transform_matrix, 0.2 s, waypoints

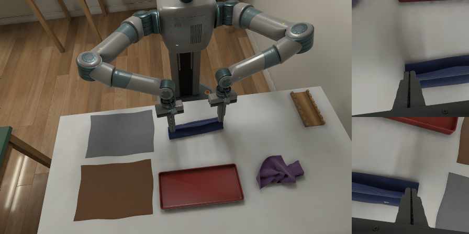R 604 -151 925, 25 1 -97, 9 -100 2, 2. L 580 106 925, 25 0 -97, 9 -100 3, 2. Base. Camera 1136 -133 1934, -51 1 -86, 11 99 -6
right matrix: 0.964 0.090 0.250 0.604 0.092 -0.996 0.005 -0.151 0.249 0.018 -0.968 0.925; gripper: 0.002
left matrix: 0.964 0.088 0.250 0.580 0.092 -0.996 -0.003 0.106 0.248 0.026 -0.968 0.925; gripper: 0.002
base: 0.000 0.000 0.000

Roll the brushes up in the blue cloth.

right matrix: 0.943 0.088 0.320 0.578 0.094 -0.996 -0.001 -0.154 0.318 0.031 -0.948 0.923; gripper: 0.000
left matrix: 0.944 0.086 0.318 0.555 0.091 -0.996 -0.002 0.104 0.316 0.031 -0.948 0.922; gripper: 0.000
